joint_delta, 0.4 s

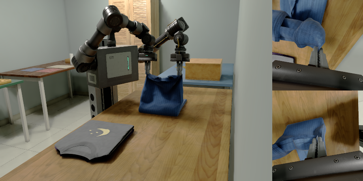R joints 141 -12 -103 103 -65 42 -94, 374 48 255, 9 -16 -98, -88 -48 0, 3. L joints 127 22 -112 94 -69 32 103, 556 146 255, 8 -15 -98, 88 48 0, 3. Torso joints 621. Base. Camera 1456 -928 527, -75 61 -26, 64 77 -4

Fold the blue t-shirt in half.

R494530500531494493529497 L496455496464517511483497 B500500536
